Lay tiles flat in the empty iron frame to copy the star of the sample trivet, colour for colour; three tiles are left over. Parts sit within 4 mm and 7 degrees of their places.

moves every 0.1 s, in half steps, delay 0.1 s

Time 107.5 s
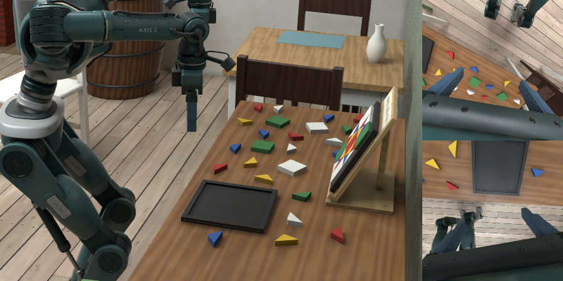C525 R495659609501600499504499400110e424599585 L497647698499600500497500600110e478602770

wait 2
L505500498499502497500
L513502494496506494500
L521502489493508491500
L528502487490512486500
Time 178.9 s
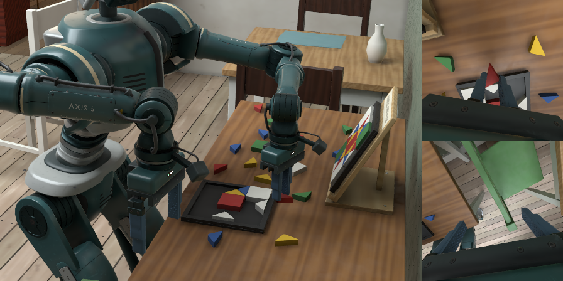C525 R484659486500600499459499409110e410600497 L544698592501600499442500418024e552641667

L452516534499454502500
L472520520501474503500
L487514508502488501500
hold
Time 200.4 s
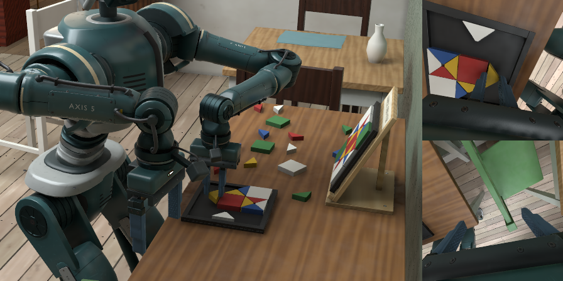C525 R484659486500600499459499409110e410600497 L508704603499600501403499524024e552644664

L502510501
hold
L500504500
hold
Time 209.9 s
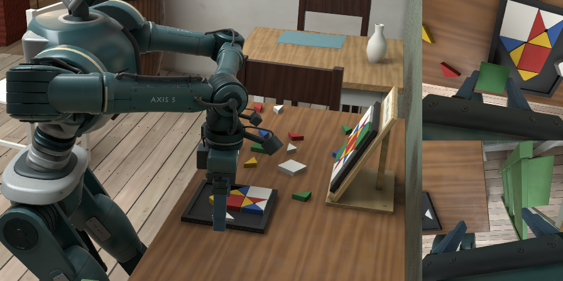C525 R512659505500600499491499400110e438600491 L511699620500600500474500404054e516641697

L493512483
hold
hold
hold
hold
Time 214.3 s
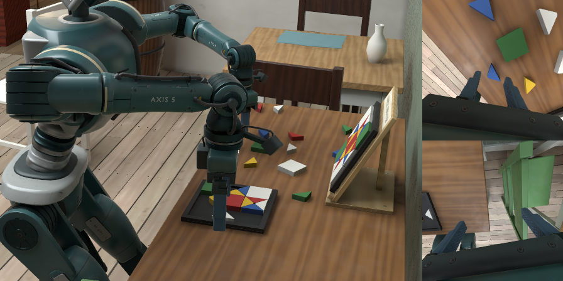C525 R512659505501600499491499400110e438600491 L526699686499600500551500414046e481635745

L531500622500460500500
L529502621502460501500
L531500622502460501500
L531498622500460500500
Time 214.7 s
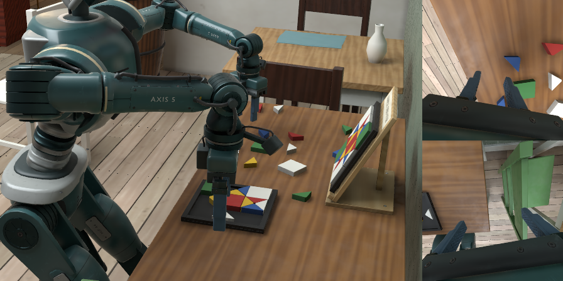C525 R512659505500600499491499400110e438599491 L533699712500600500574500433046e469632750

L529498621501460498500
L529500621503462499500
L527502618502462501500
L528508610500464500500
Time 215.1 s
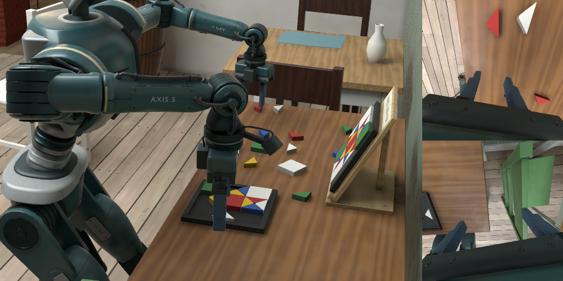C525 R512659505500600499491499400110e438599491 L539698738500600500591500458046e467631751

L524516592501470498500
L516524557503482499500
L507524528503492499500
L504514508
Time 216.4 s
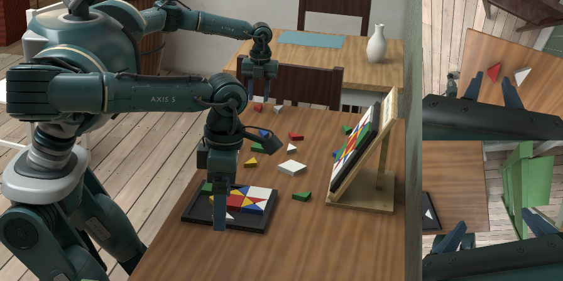C525 R512659505500600499491499400110e438599491 L545703758500600500598500480038e472634749

L500526500
L500522500e507498498
L500516500500502500481
hold
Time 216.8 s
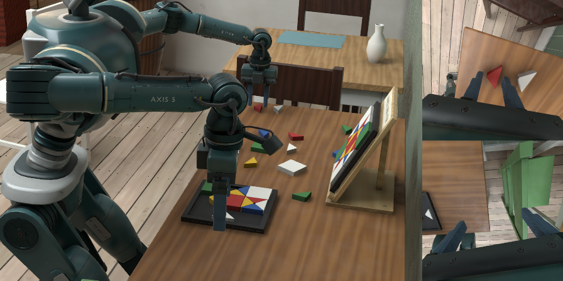C525 R512659505500600499491499400110e438600491 L544709758500600500598500480038e472634749

L500502500500500500500
hold
hold
hold
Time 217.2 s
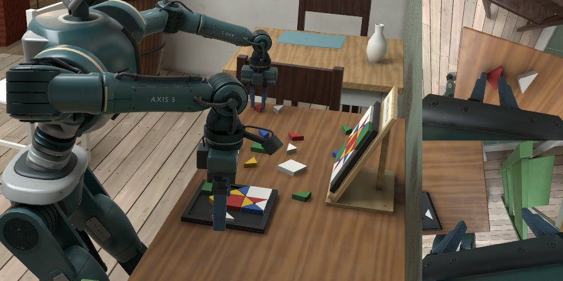C525 R512659505500600499491499400110e438600491 L545709758500600500598500480024e473634749

hold
L500498500
L500494500
L498480499
L498464495500504500500
L494454464500522500500
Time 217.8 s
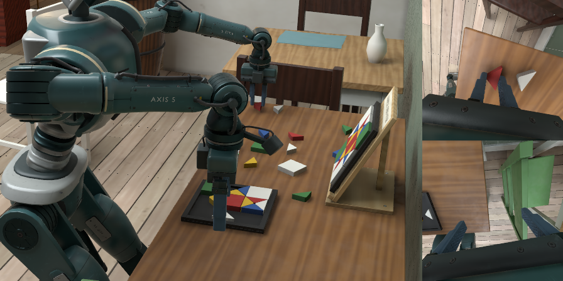C525 R512659505500600499491499400110e438600491 L544706758500600500598500479024e472634749

L488456428500546500500
L483470400500564500500
L480486384499574502500
L479498375499578502500
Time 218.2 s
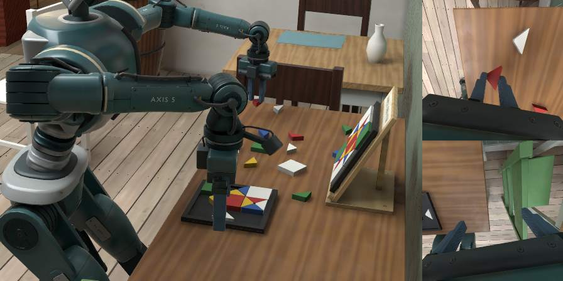C525 R512659505500600499491499400110e438600491 L541699742500600500584500446024e468631751

L477502375499578502500
L477500375500578500500
L479500375500578500500
L479500375499578502500e540502485
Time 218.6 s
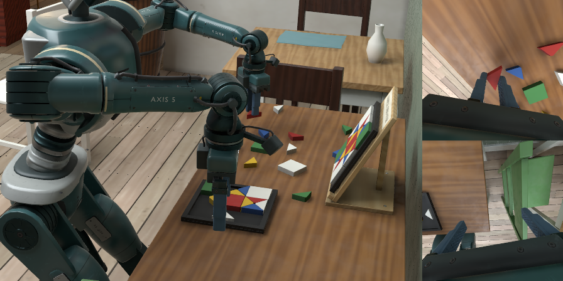C525 R512659505500600499491499400110e438600491 L536698715500600501540501408024e470632750

L478502377499578502500
L478500377500578500500
L476502377500578500500
L479500375499578502500
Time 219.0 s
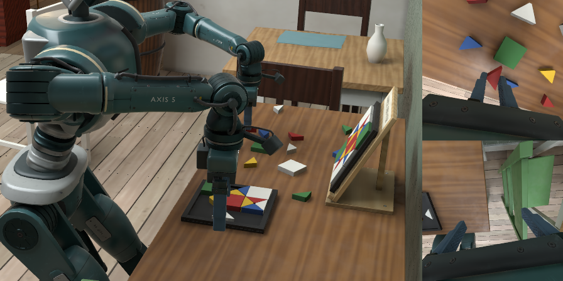C525 R512659505500600499491499400110e438600491 L532699689500600501482501402024e480633745

L479500375499578502500
L477500375500578500500e574510437
L476500377498578499500e574506425
L479500375498578499500e573504416
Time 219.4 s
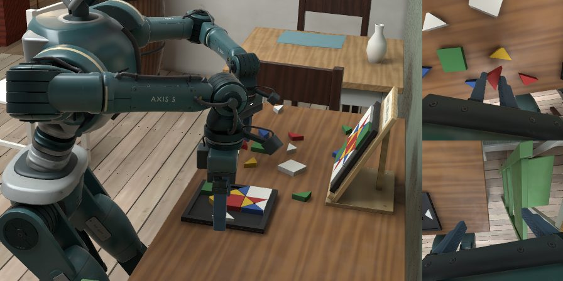C525 R512659505500600499491499400110e438599491 L527699662500600501431501428024e496637733

L478502377499578502500
L478500377500578500500
L478500377500578500500
L479502382500574500500
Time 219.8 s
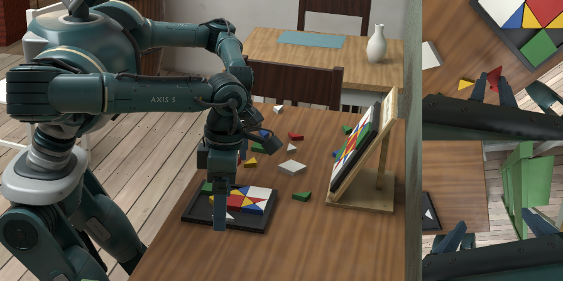C525 R512659505500600499491499400110e438600491 L522699636500600501402500479024e511638713

L480504391498568499500
L484512420498550499500
L492518452498530499500
L497514480500514500500
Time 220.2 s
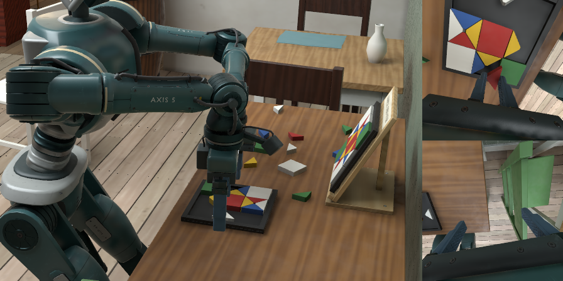C525 R512659505500600499491499400110e438600491 L518700616500600501402500522024e518639692

hold
hold
hold
hold
L502502501
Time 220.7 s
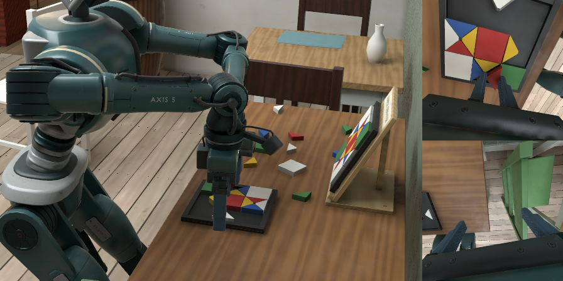C525 R512659505500600499491499400110e438600491 L518702614500600501403500526024e518640689

L505504504499500502500
L506506506
L505506504
L502506501
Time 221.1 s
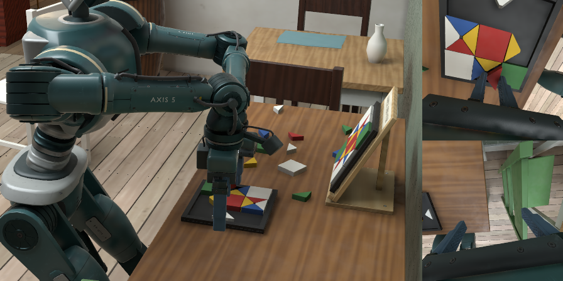C525 R512659505500600499491499400110e438600491 L519703615499600500403499526024e518640690

L500506500
L500506500
L499506497
L497504497
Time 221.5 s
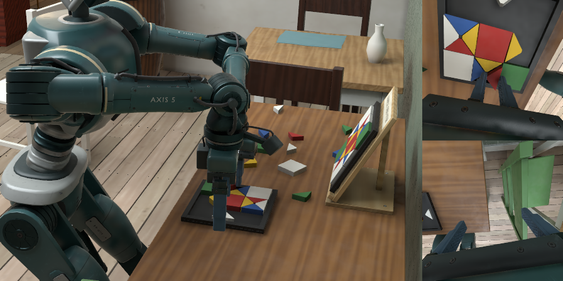C525 R512659505500600499491499400110e438600491 L519704615499600500403499526024e518641690

L497502497
L499502497
L499504497
L500506500
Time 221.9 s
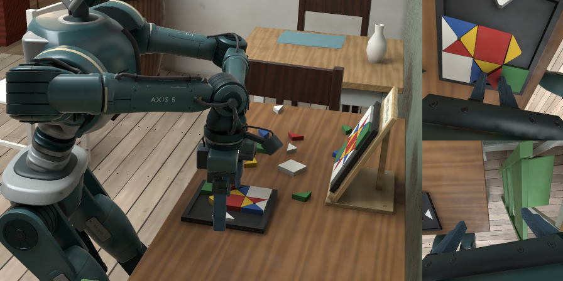C525 R512659505500600499491499400110e438600491 L518705614499600500403499526024e518642689

L500506500
L500506500
L500504500
hold
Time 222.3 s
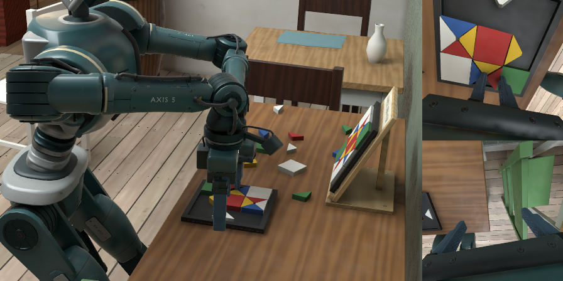C525 R512659505500600499491499400110e438600491 L518706614499600500403499526024e518642689

hold
L500500500500500500510
L500500500500500500507
hold
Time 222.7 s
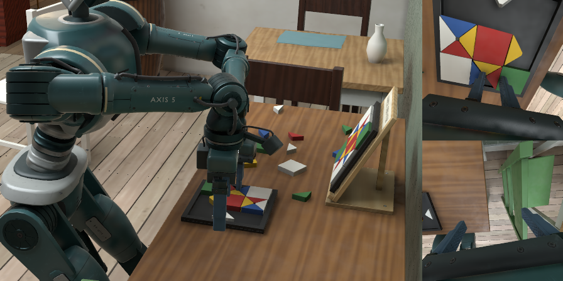C525 R512659505500600499491499400110e438600491 L518706614499600500403499526033e518642689

hold
L499494502
L501478504
L508468518
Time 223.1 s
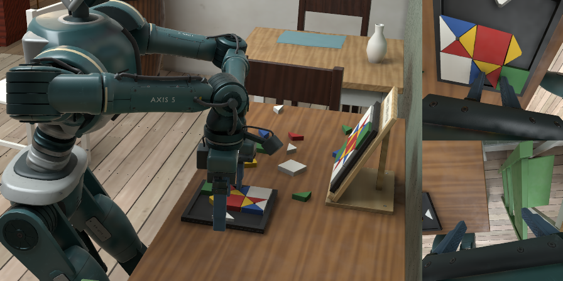C525 R512659505500600499491499400110e438600491 L518705615499600500403499526031e518642689

L520468550498502499500
L530476583
L535488604500504500500
L537496609502506501540
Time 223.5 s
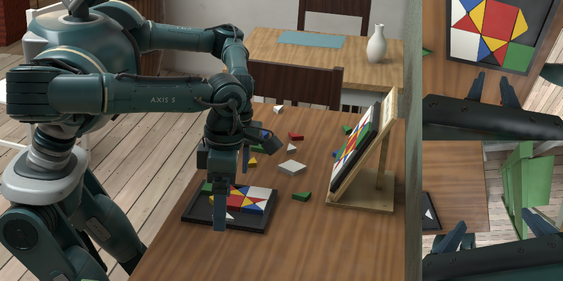C525 R512659505500600499491499400110e438600491 L523699627500600499404500527031e516638700

L539500610502506501540
L540500612500504500540
L540500612500504500536e451482578
L540500612500504500500
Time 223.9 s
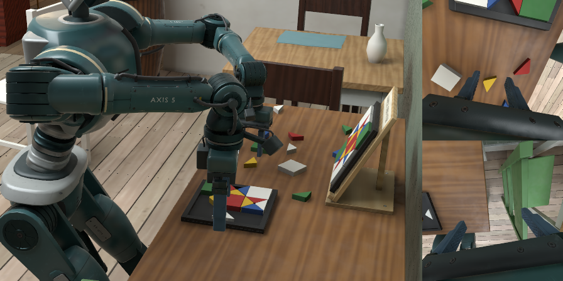C525 R512659505501600499491499400110e438600491 L532699651500600499405500531055e507636719

L540500612501504498500
L535506608502504501500
L534510600502504501500
L528516580
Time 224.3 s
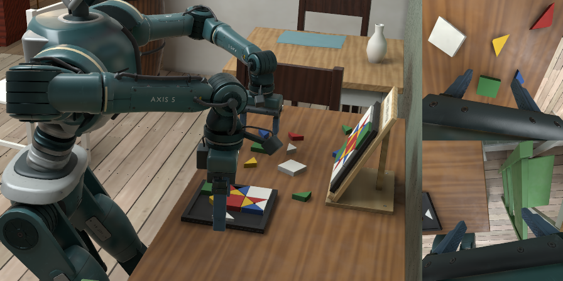C525 R512659505500600499491499400110e438600491 L540700674499600499406500534077e496634733

L518522551501502498500
L508522524
hold
hold
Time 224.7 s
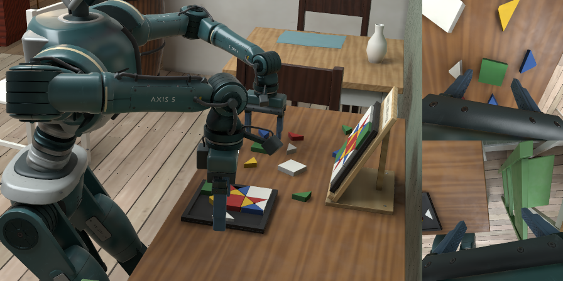C525 R512659505500600499491499400110e438600491 L543704684500600499406500535077e492635737

L500500500
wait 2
L500508500502502501492
L501514498
L501522498
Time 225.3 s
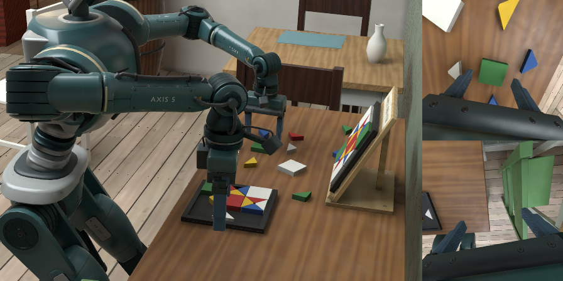C525 R512659505500600499491499400110e438600491 L543705684500600500407500536073e492635737

L500526500
L500522500
L500512500500500500481
L500506500
